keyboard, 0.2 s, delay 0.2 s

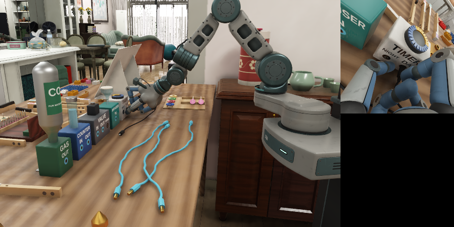R -161 348 1190, -72 63 29, 38 1 92, 28, tips 0 -20 159, 21 0 125, 0 27 162, 23 0 99. Base. Camera 380, 0 29 96, 100 0 0

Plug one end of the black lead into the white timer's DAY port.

> d5 r1 s1 q3 l1 x2 thumb 0 13 -4 middle 0 1 -1
